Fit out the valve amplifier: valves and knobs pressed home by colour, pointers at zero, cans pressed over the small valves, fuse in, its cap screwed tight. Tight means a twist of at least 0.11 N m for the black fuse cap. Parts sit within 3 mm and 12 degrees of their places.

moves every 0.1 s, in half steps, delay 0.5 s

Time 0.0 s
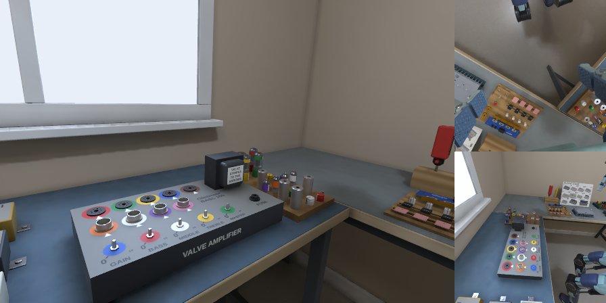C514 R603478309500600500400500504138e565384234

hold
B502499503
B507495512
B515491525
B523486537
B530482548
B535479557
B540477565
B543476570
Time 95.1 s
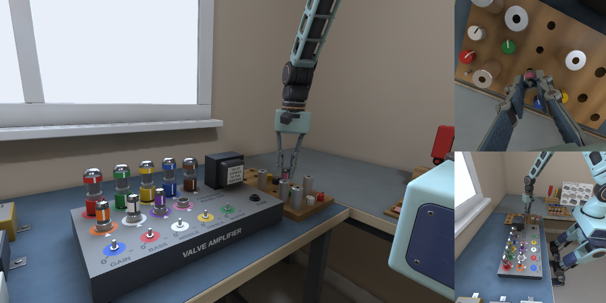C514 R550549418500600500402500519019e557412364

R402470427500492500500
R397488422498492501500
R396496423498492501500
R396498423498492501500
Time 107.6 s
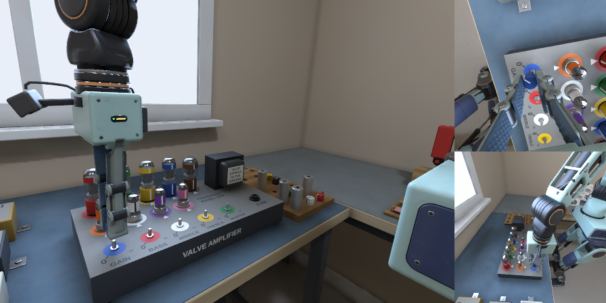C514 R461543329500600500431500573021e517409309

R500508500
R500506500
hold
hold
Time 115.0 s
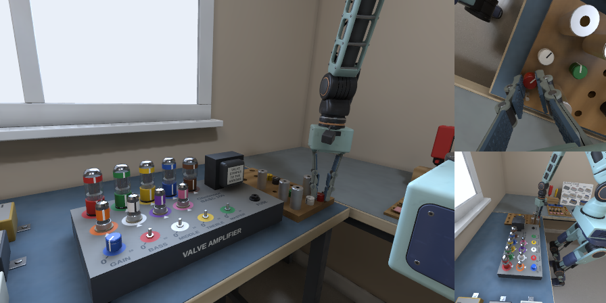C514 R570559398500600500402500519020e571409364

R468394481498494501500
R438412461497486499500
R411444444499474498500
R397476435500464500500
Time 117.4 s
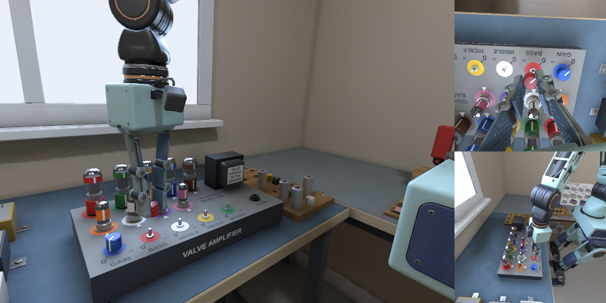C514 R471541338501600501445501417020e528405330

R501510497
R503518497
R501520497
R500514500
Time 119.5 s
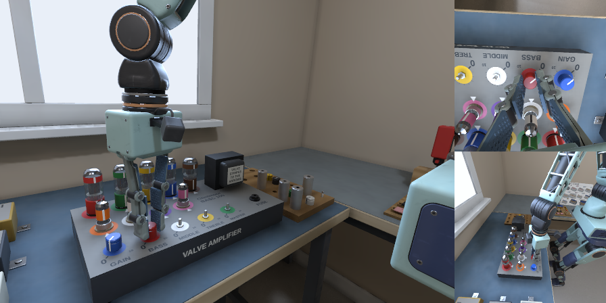C514 R471549337500600500445500417020e523409332

R500510500
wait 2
R500502500
R500496500
R500494500
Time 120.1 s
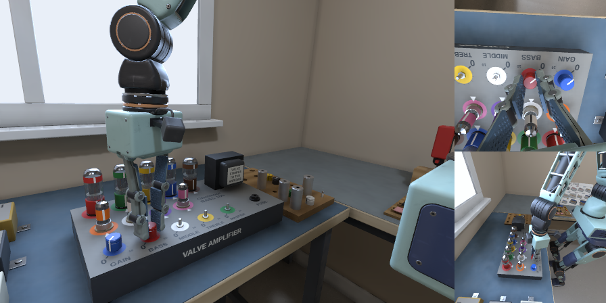C514 R471549337499600500445500416020e524409332

hold
hold
R500494500499500498513
hold
hold
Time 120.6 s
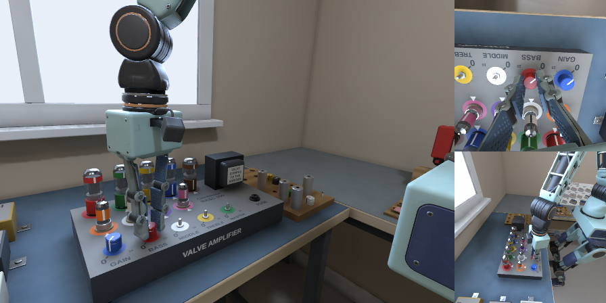C514 R471549337500600500445500416020e524409331

hold
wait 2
R500490500
R500472500
R512460508500502500500
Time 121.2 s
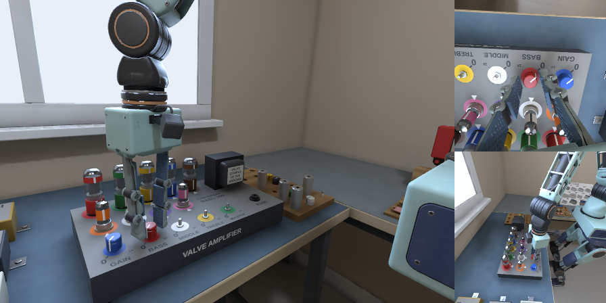C514 R471548337500600500445500416033e524409332

R533458521500504500500
R559468538500512500500
R584484554500526500500
R598498563500538500500
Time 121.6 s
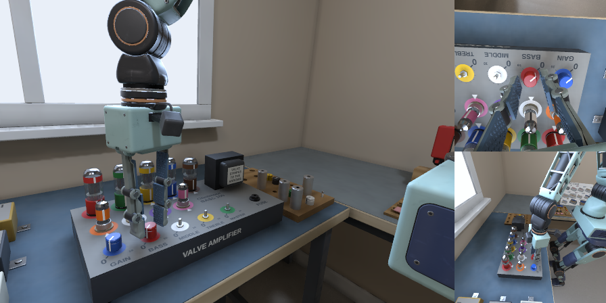C514 R471546337500600500445500416033e526407331

R602502566500546500500
R602502566499548498500
R604502567499550498500
R604502567499550498500
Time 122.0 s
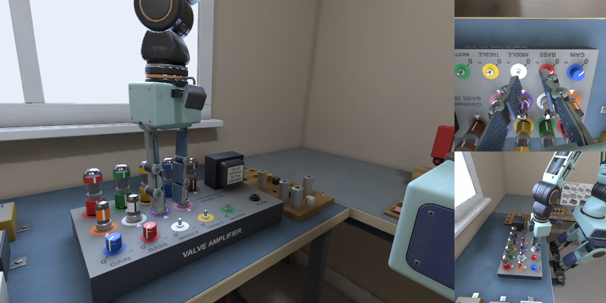C514 R481539343500600500439500421033e533402331

R603500565499548498500
R602500567502550499500
R604502567502550499500
R603502565501548497500
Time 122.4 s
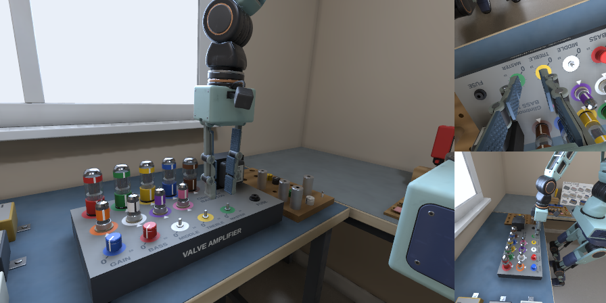C514 R506539359499600500413499451033e547396334

R602502566501548497500
R599502564499544498500
R602502566500540500500
R589508556502528499500
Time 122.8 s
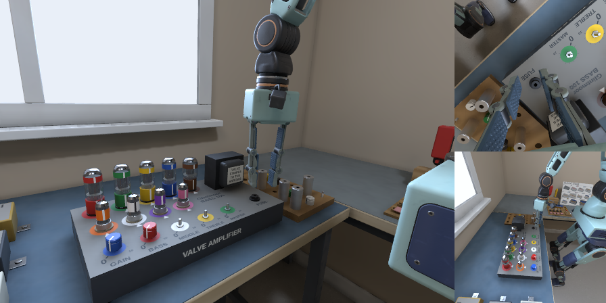C514 R529539373499600500401499486033e557394337

R565516540501512497500
R536520524501504497500
R514520512
R503512501
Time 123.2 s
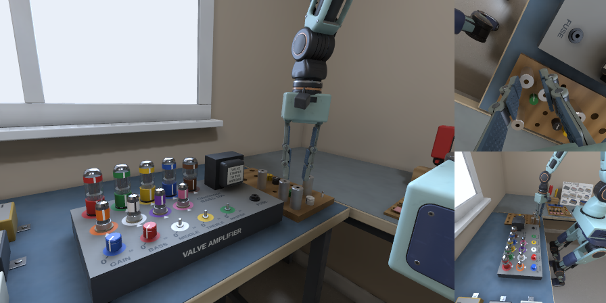C514 R549540385499600499401499517033e563395341

hold
hold
hold
R497520499
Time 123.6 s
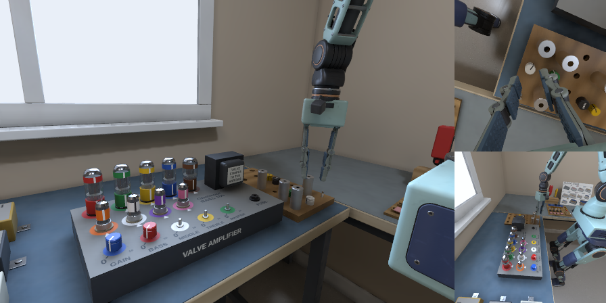C514 R561543393500600500404500526033e568397348

R497540499
R497552499
R500552500
R500544500
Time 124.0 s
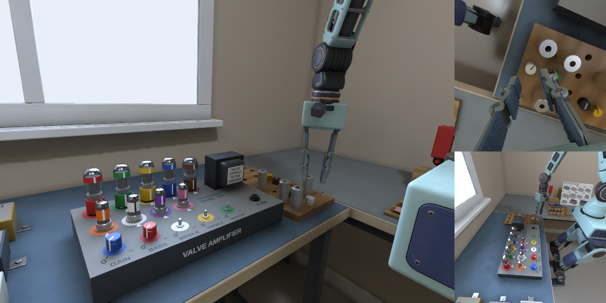C514 R561544393500600500403500526033e567398349

R500532500
R500520500
R500510500500500500476
hold
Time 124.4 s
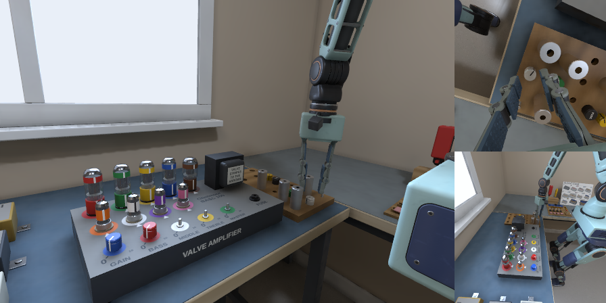C514 R561553392500600500403500526033e566402355

hold
R500500500
hold
hold
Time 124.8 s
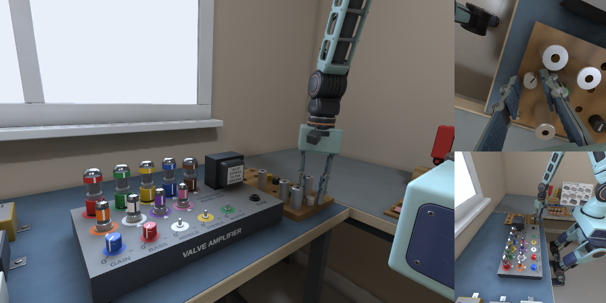C514 R561559393500600500403500526033e565407361

R500498500
R500482500
R500460500
R500430500
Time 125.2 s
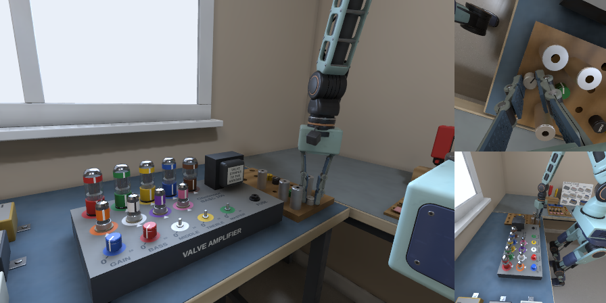C514 R561559392500600500403500526021e565407361

R494408496500498500500e519446427
R473404483500492500500
R449416467498484501500
R421444453497472499500
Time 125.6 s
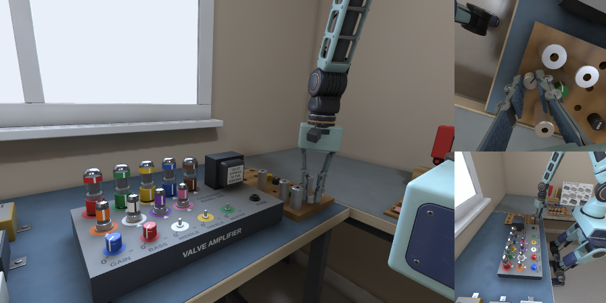C514 R561555393500600500403500526020e565405358

R403472441499460498500
R397496437500454500500
R395506438499454503500
R395510438498454501500
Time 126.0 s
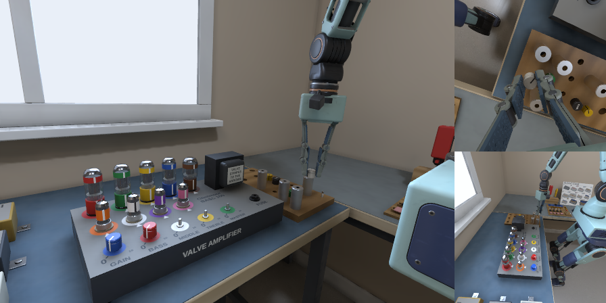C514 R557537390500600501402500522020e568396345

R395512438498454501500
R397512435499452503500
R398512439499454503500
R398510439499454503500
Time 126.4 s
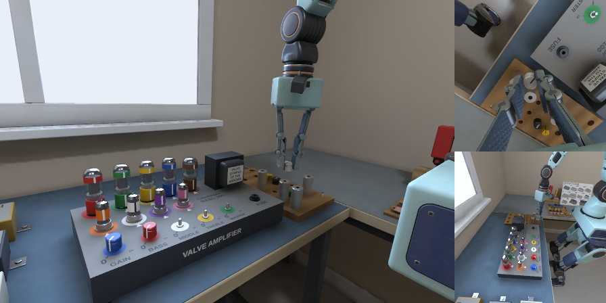C514 R536532378501600501400501492020e563391334

R397512437498454501500
R401512440500460500500
R406512442501468502500
R427518455499482503500
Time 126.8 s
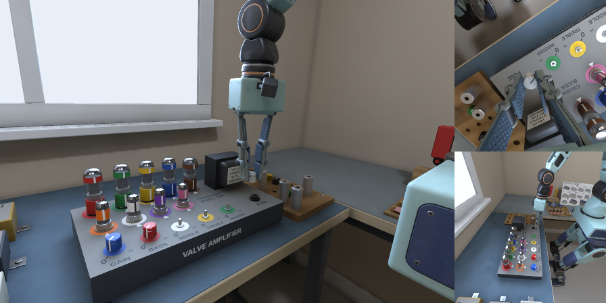C514 R513535365501600500409501458020e554393333

R452524468499492503500
R477522486
R492516497
R501510502
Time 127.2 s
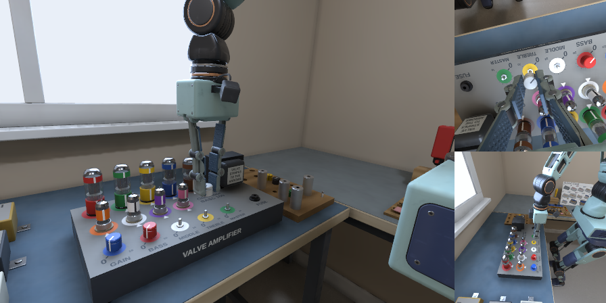C514 R489538350501600500429501430020e539399332

hold
hold
hold
R502510499
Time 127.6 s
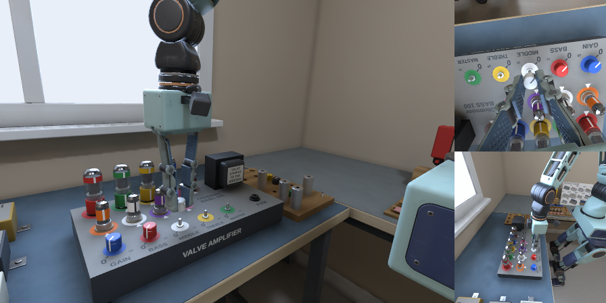C514 R482542346500600500432500427020e534402332

R504518498
R504520498
R502514499
R499510498
R497510499
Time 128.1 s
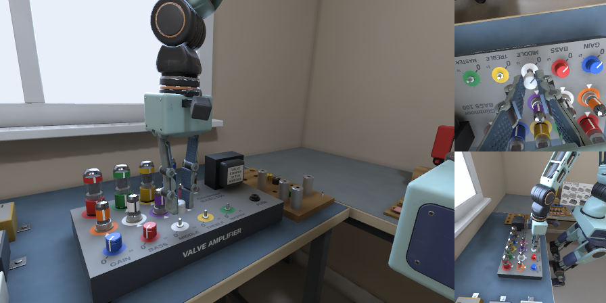C514 R482543346500600500432500427020e533403333

hold
hold
R499504498
R499496498
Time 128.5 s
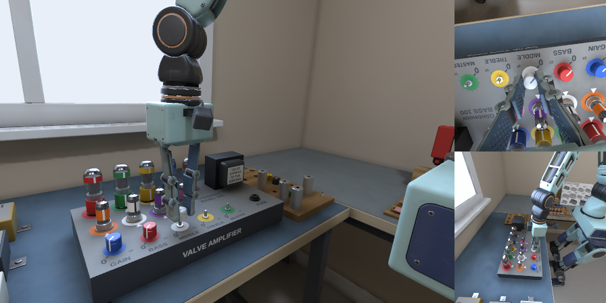C514 R483546346500600500432500427020e531404334

R499490498
R500486500
R498490501
R498496501
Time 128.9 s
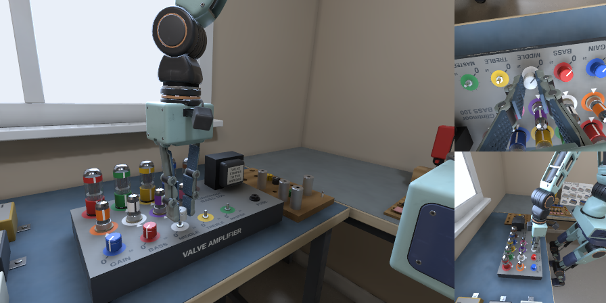C514 R483546346500600500432500427020e531405334

hold
hold
R500504500
R498508501
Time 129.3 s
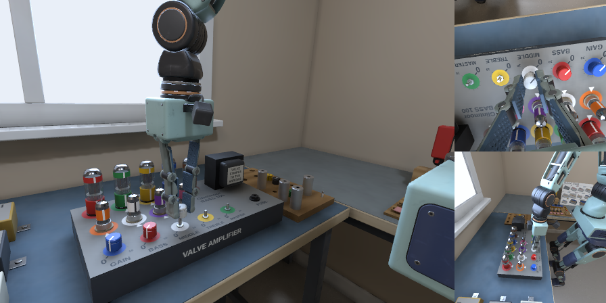C514 R483544346500600500432500427020e532403333

R498512501
R500512500
R502510499
R502508499
hold
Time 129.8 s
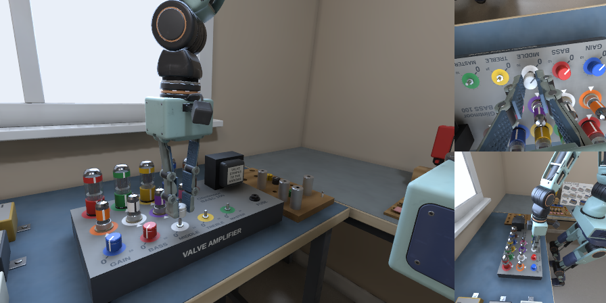C514 R482545346500600500432500427020e532403333

hold
R502502499
R502496499
R500488500
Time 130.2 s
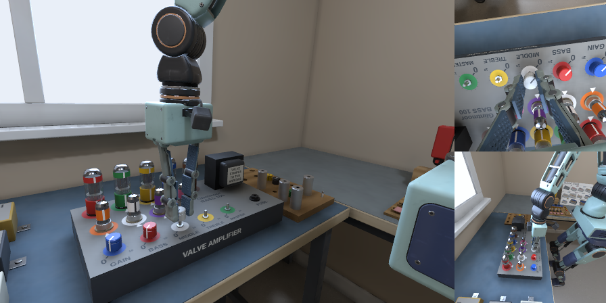C514 R482546346499600500432500427020e531404334

R499484498
R500490500
hold
hold
hold
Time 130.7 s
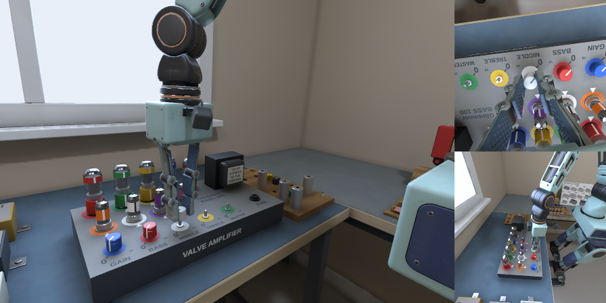C514 R482545346500600500432500427020e532404333

R499506498
R499510498
R500512500
R502512499
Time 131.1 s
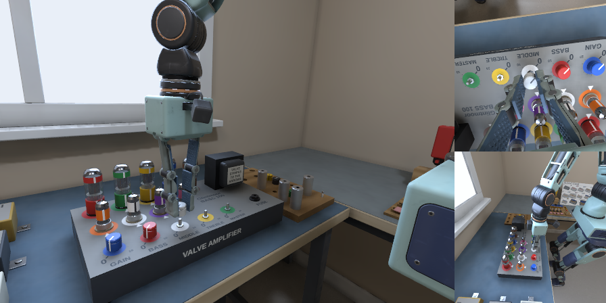C514 R482544346500600500432500427020e533403333

R502512499
R500508500
R500504500
hold
hold
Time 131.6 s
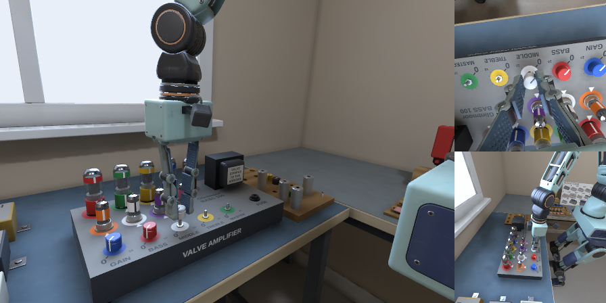C514 R482545346500600500432500427020e532404333

hold
R500510500
R500518500
R500520500
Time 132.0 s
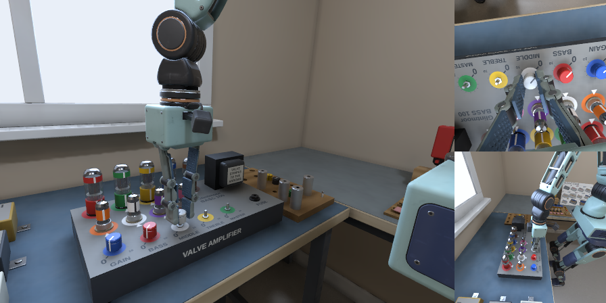C514 R482547346500600500432500427020e530405334

R500520500
R500522500
R500524500
hold
hold
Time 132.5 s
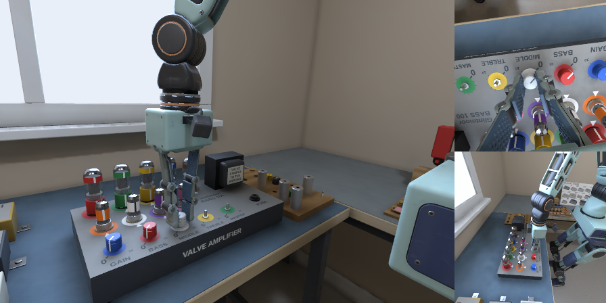C514 R482549346500600500432500427020e529406334

R500518500
R500512500
R500510500
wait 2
R500502500e502502510
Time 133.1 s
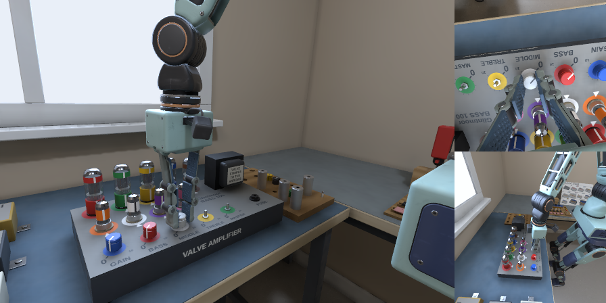C514 R482549346499600500432500427020e529406334

R500496500
hold
hold
R500494500499502498512
hold
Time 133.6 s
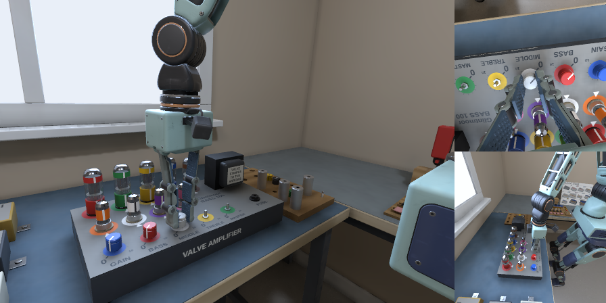C514 R482549346500600500432500427020e529406334

R500498500500500500500
hold
R500490500
R502470499
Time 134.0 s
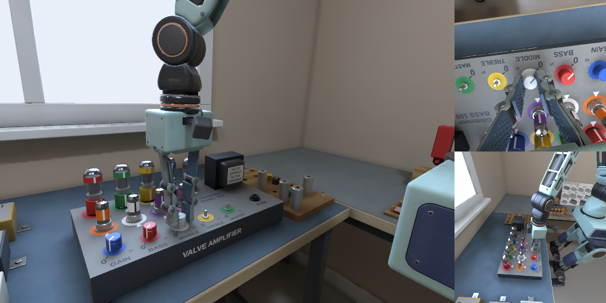C514 R482549346500600500432500427020e530406335

R505444507
R513416521
R528412545
R546430574
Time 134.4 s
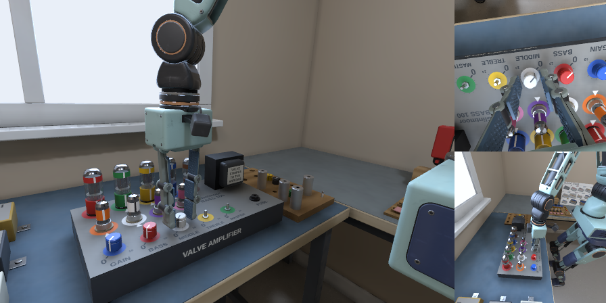C514 R482548346500600500432500427033e530406335

R560458594
R567480606500498500500
R570494609
R569502607500498500500
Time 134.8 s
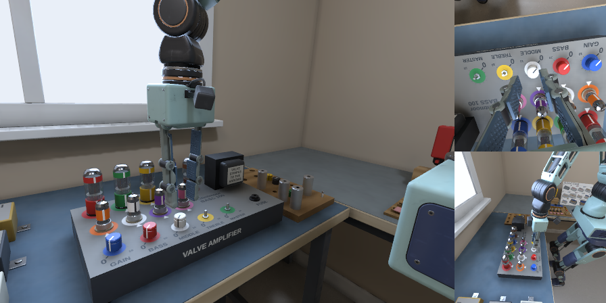C514 R483537348500600500431500427033e538400332

R567504606
R567504606
R569502607502498499500
R569502607
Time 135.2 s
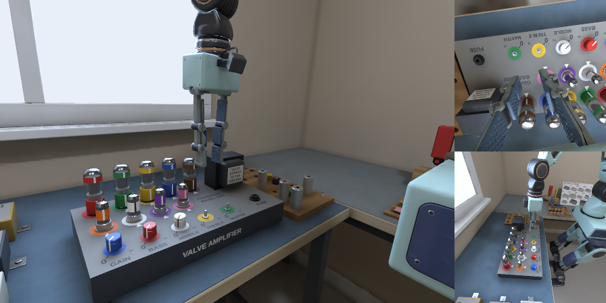C514 R496526367500600500432500427033e551395335

R569504607
R569504606502498499500
R566512605
R566524605
